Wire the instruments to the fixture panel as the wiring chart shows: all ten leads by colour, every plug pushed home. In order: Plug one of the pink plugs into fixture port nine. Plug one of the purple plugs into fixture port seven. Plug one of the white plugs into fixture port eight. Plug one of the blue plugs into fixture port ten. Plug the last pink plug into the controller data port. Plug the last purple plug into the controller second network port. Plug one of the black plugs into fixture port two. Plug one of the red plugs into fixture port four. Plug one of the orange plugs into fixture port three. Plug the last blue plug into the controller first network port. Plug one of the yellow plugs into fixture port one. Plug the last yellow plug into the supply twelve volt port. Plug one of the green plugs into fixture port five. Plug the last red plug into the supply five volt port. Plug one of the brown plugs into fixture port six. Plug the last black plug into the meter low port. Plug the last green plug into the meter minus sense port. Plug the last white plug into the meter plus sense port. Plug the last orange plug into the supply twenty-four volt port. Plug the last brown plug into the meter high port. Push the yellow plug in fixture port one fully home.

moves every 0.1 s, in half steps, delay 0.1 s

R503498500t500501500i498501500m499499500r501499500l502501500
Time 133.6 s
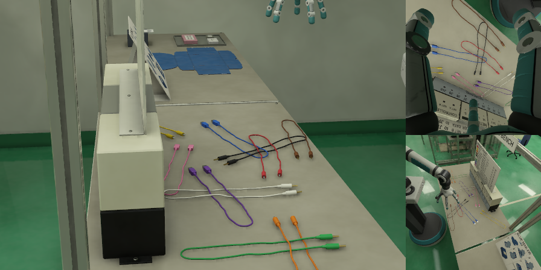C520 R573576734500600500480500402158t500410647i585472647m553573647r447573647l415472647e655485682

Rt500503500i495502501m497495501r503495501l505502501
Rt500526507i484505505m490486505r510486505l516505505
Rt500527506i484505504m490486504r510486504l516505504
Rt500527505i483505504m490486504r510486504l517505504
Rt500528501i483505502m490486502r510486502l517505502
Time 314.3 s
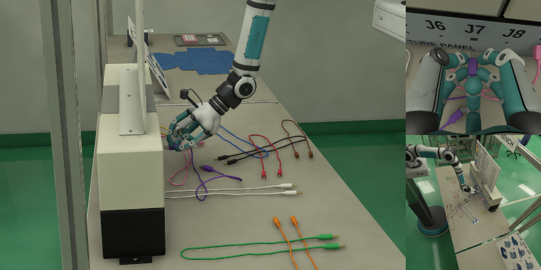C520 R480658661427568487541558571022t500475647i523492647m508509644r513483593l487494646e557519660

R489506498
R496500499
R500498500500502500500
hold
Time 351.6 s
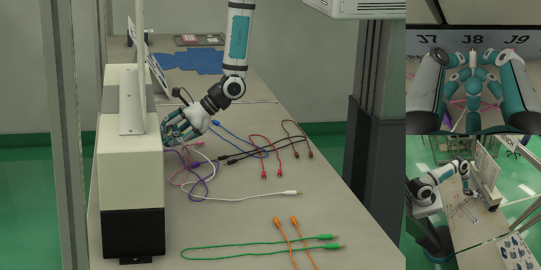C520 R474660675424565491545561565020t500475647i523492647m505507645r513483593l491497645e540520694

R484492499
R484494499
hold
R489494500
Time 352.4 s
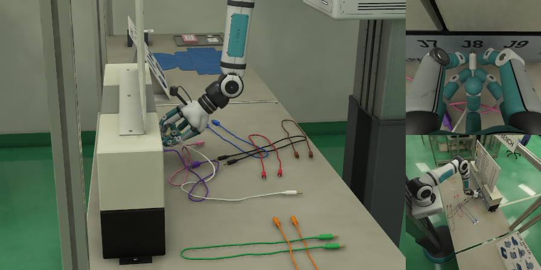C520 R473659675425565491545561565021t500475647i523492647m504509645r513483593l489499645e539519695

R480494498
R480492498
R483496501
R487496499
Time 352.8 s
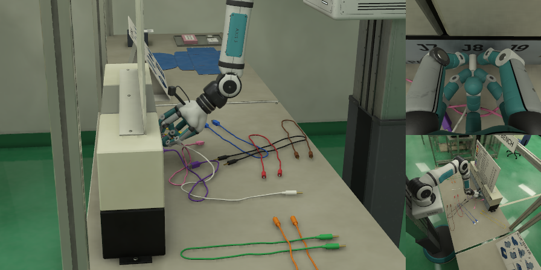C520 R472659675425565491545561565021t500475647i523492647m503509645r513483593l489500645e539519695

R492498500
R497500500
hold
R496498502
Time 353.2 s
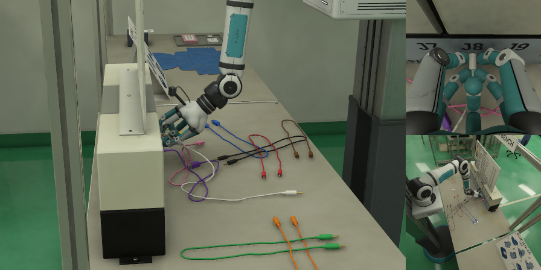C520 R472659675425565491545561565021t500475647i523492647m504508645r513483593l490498645e539519695

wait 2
Rm503505500l495498500
Rm504506501l493498501
Rm504506500l493498500
Rm505505500l493497500
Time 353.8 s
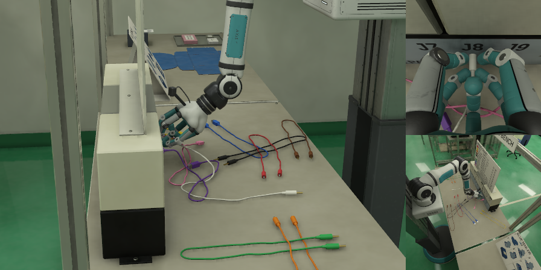C520 R472659675424565491545562565023t500475647i523492647m506511645r513483593l486497645e539519695

Rm505505500l494497500
Rm504504501l497498501
Rm502502502
Rl501500502
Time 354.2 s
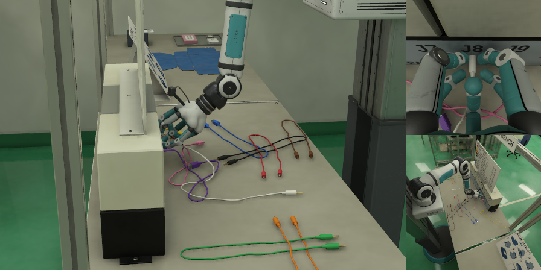C520 R472659675424565491545562565029t500475647i523492647m512517646r513483593l479494646e539519695

Rl501500501
hold
Rm500499500l501500500
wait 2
R506492503
R510486504
R521476503
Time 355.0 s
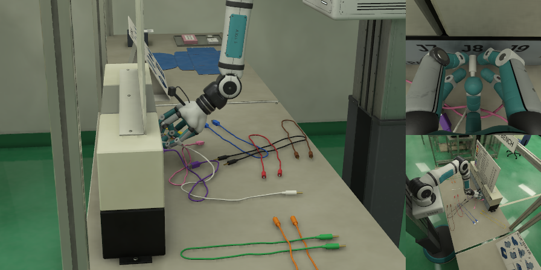C520 R472659675424565491545562565028t500475647i523492647m512516647r513483593l481494647e539519695

R534470504
R548466504500502497500
R564470502500506494500
R575476499500510492500
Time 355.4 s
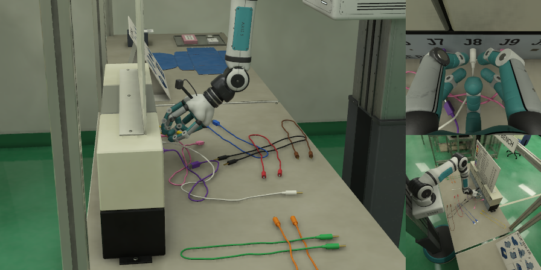C520 R479653675425565491545561565028t500475647i523492647m512516647r513483593l481494647e542512693

R581486496501512490500
R575494493501512490500
R565498492501512490500
R546498494501510493500
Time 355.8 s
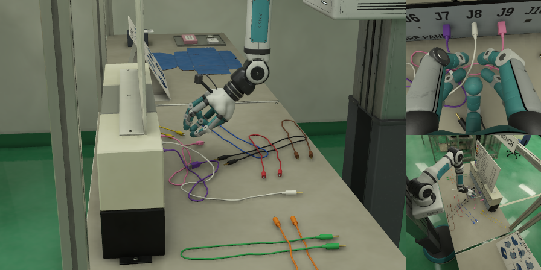C520 R497650674429571498556557560028t500475647i523492647m512516647r513483593l481494647e551504684

R531500496500508494500
R516500501
hold
hold
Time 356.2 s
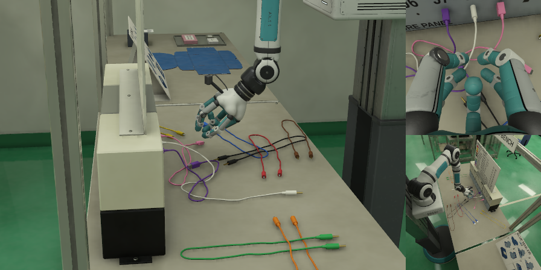C520 R502650673432573501560555558028t500475647i523492647m512516647r513483593l481494647e554503682

hold
R503498497500506500500
R504498493501514499500
R507496487500526497500
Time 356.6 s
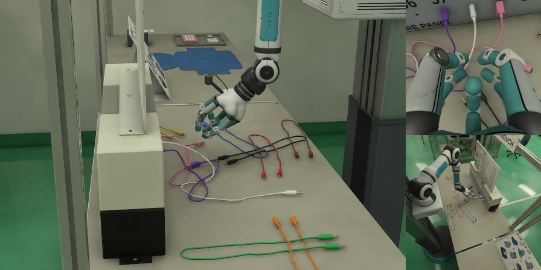C520 R503650673432574505563555555028t500475647i523492647m512516647r513483593l481494647e555503681

R509496481500538497500
R510498477498544496500
R512498476498548496500
R510498477498552496500
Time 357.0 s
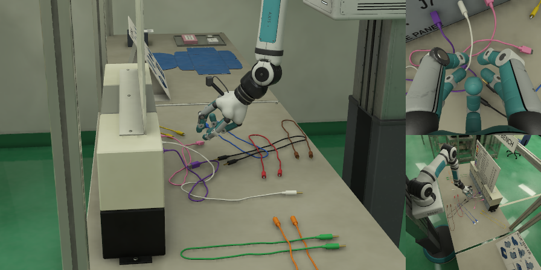C520 R504650669438575521577554535028t500475647i523492647m512516647r513483593l481494647e559504677

R512498476497554494500
R513498474497554494500
R513498474497556494500
R513498474494558495500
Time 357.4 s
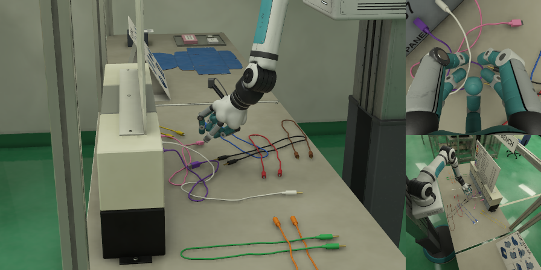C520 R507650663453578542586551501028t500475647i523492647m512516647r513483593l481494647e562509674

R513498474494558495500
R512498476496558496500
R512498476494558497500
R512504478494554497500
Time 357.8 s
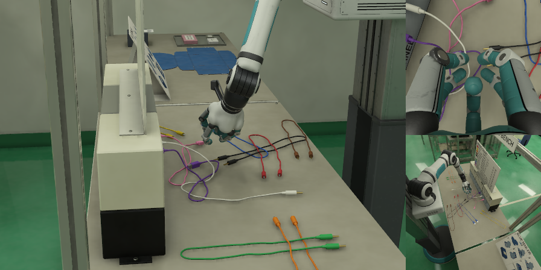C520 R510650657477581555579548462028t500475647i523492647m512516647r513483593l481494647e561517673

R509512481496546499500
R508522486496536499500
R505530491497524500500
R504532498497514500500
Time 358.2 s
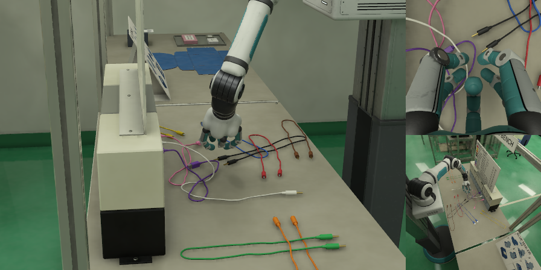C520 R512654653496583556564545438028t500475647i523492647m512516647r513483593l481494647e558527674

R503526503
R501514501
R501504501
hold
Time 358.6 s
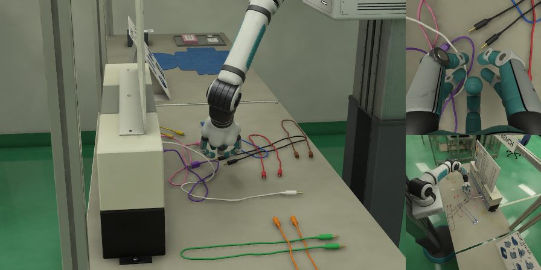C520 R512659653498583556561545435028t500475647i523492647m512516647r513483593l481494647e558535675

hold
Rm499498500l502501500
Rm497497500l504501500
hold
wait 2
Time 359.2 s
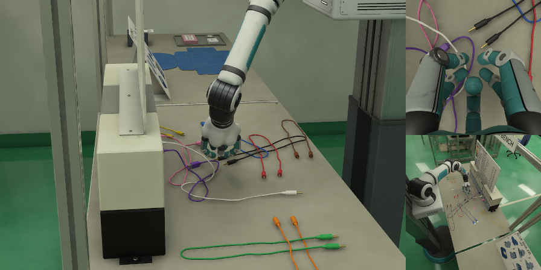C520 R512659653498583556561545435026t500475647i523492647m510514647r513483593l483495647e558535675

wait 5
R502504510
R502510518
R501520525
R501528531
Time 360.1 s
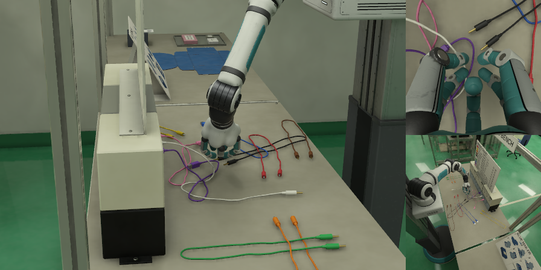C520 R512661655498583556561545435026t500475647i523492647m509513647r513483593l484495647e557535676

R503534532
R501536525
R501530517
R500524508
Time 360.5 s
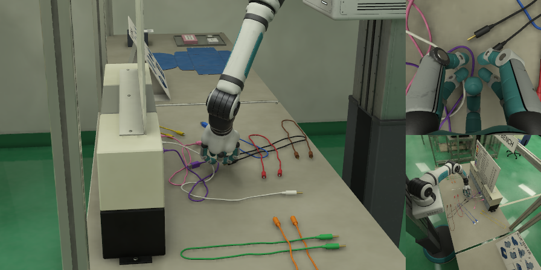C520 R512669661498583556561545435026t500475647i523492647m509513647r513483593l484495647e556540678

R502514504
R503508503
hold
Rl498502501
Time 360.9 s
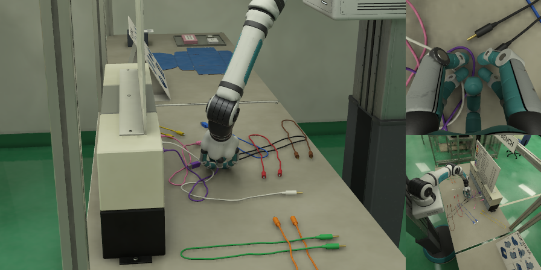C520 R512672661498583556561545435025t500475647i523492647m510512646r513483593l486494646e556543678

Rm499503502l497503501
Rm498504502l496505501
Rm493496500l505506500
Rm489490492l513507492
Rl512507492
Rm493493493
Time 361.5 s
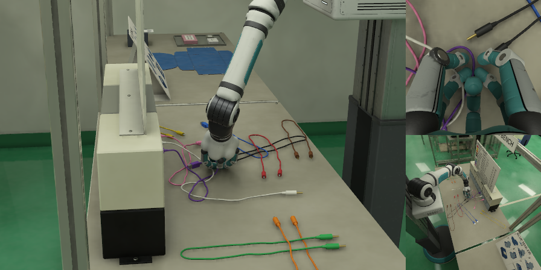C520 R512672661498583556561545435020t500475647i523492647m505507644r513483593l492498644e556543678

Rm494494494l507504495
hold
hold
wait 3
R510498498500494500500
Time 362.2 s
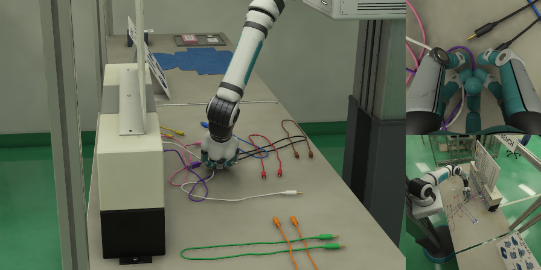C520 R512672661498583556561545435020t500475647i523492647m505507643r513483593l492498643e556543678

R517498494500486500500
R526496489500476500500
R533496485500470500500
R536498482500468500500
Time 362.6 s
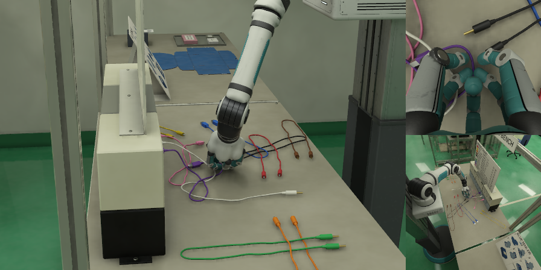C520 R517672658489583555571545446020t500475647i523492647m505507643r513483593l492498643e560539674

R535498483500468500500
R535498483500470500500
R533498482500472500500
R529498478499480501500
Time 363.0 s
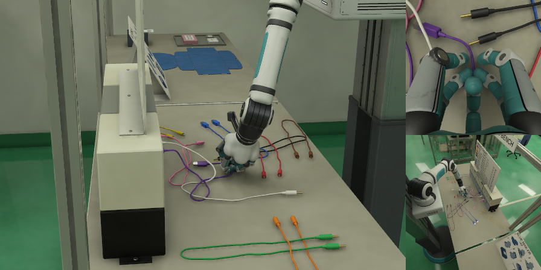C520 R523672654478583552581545462020t500475647i523492647m505507643r513483593l492497643e565535670

R524496474499488501500
R520496470500492500500
R519498468
R517498470500496500500
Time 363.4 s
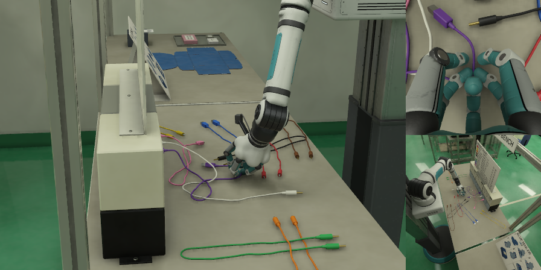C520 R528672647473583549584545469020t500475647i523492647m505507643r513483593l492497643e571535667

R517498470500496500500
R519498468500496500500
R519498468500496500500
R519498468499496499500
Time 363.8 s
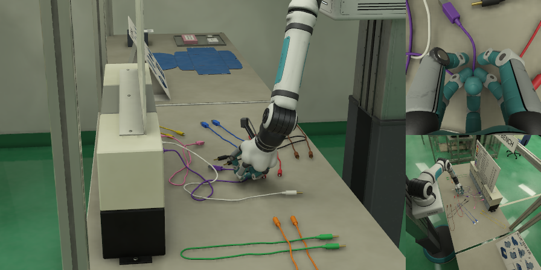C520 R531672641472583549584545472020t500475647i523492647m505507643r513483593l492497643e574538665

R517498470500496500500
R515498475499496501500
R512498484
R507496493
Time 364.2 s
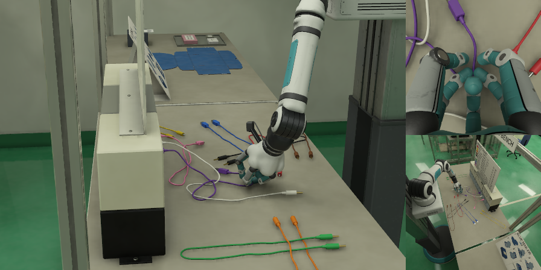C520 R534673634470583548585545474020t500475647i523492647m505507643r513483593l492497643e578541664

hold
hold
Rm501503501l492499503
Rm505508503l490497503
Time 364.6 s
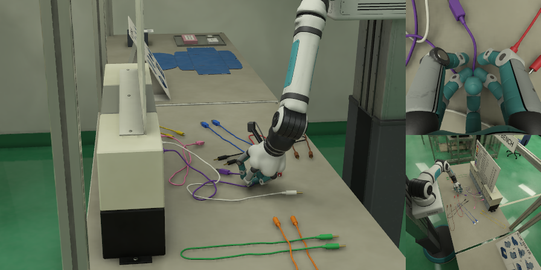C520 R535672633470583547585545474020t500475647i523492647m505507643r513483593l492497643e578541664

Rm506508503l490497503
Rm507508503l490497503
Rm507508503l489497503
Rm507509503l487497504
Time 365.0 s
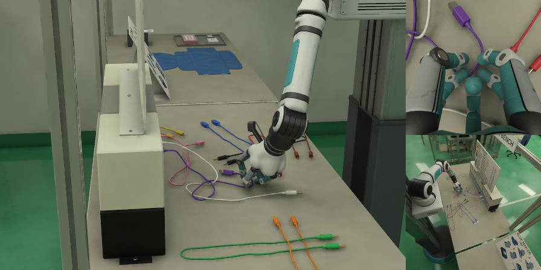C520 R535672633470583547585545474025t500475647i523492647m510513645r513483593l484494645e578541664

Rm507511504l485498505
Rm506512504l486499505
Rm504512505l488501505
hold
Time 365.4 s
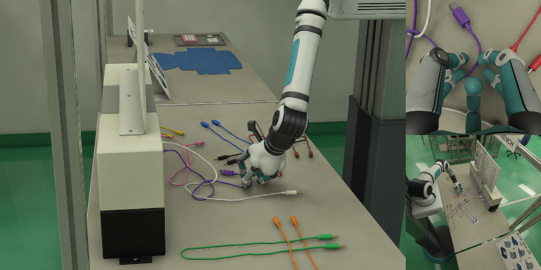C520 R535672633470583547585546474030t500475647i523492647m514517646r513483593l480492646e578541664

hold
hold
R503500503
R504492501
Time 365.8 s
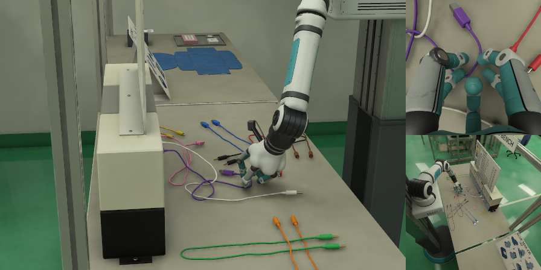C520 R535671633470583548585546474031t500475647i523492647m515519648r513483593l479493648e578541664

R506484497
R507476493m495493497l507501497
R509468487m494489495
R514466483m496492497l509500497
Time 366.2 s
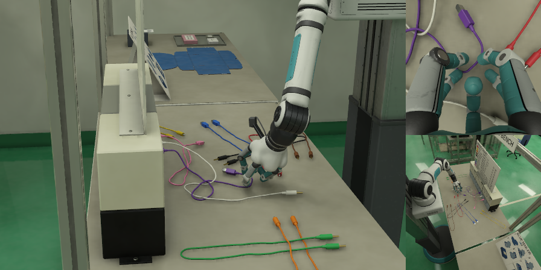C520 R536667631470583547585545474030t500475647i523492647m513518647r513483593l479494647e579536663

R515470484l502500499
R511478488
R506488497
hold
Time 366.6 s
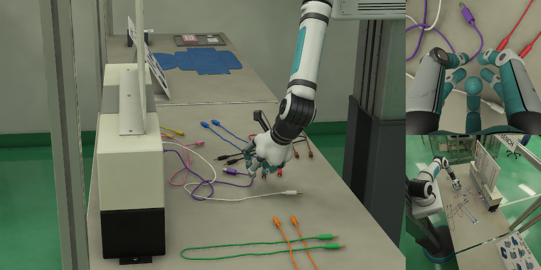C520 R538662628470583547585545474028t500475647i523492647m512516647r513483593l481494646e581534662

hold
hold
R495496514500504500500
R485494527499510499500
R473490546499518499500
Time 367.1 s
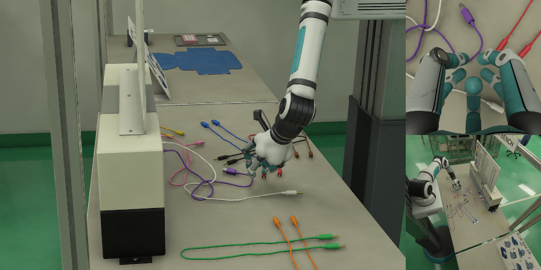C520 R538662629471583548585545473028t500475647i523492647m512516647r513483593l481494646e580533662

R463486564497526500500
R452484581496532499500
R445482591496538499500
R444482595496540499500
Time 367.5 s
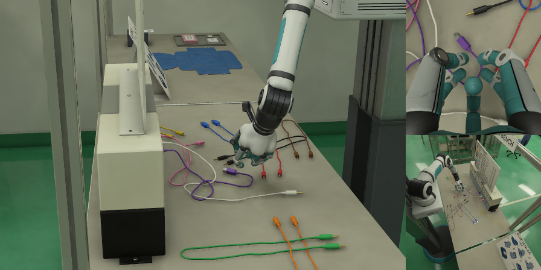C520 R528660644483585551577543454028t500475647i523492647m512516647r513483593l481494646e567524668

R444482595496540499500
R444482595497540500500
R443482597497540500500
R443480597497540500500
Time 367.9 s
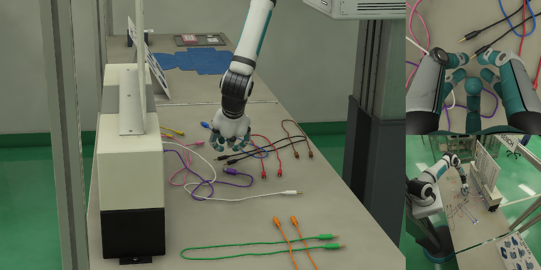C520 R517657662497586551563541434028t500475647i523492647m512516647r513483593l481494646e556519676

R443482597497540500500
R444482595496540502500
R447484595497538500500
R451492585499534501500
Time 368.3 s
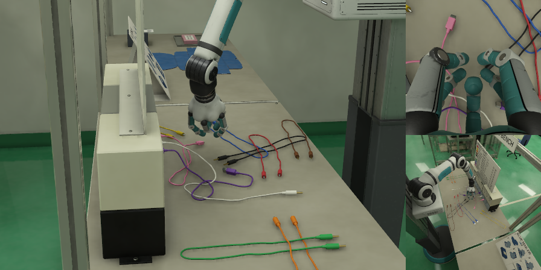C520 R504653683512588547539539417028t500475647i523492647m512516647r513483593l481494646e543515690

R457504572499530501500
R469518553499522501500
R481526535499514501500
R492524517
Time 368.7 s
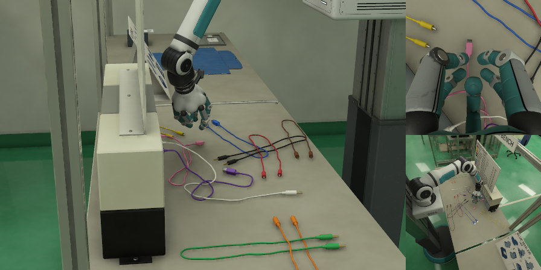C520 R495655699522588541518538409028t500475647i523492647m512516647r513483593l481494646e534519703

R499520507
R501510501
R503504503500500500500
hold
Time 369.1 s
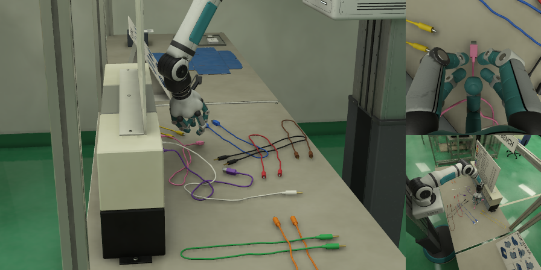C520 R494659700523588541517538409028t500475647i523492647m512516647r513483593l481494646e534522703

hold
R505504507
R509512511
R514524521
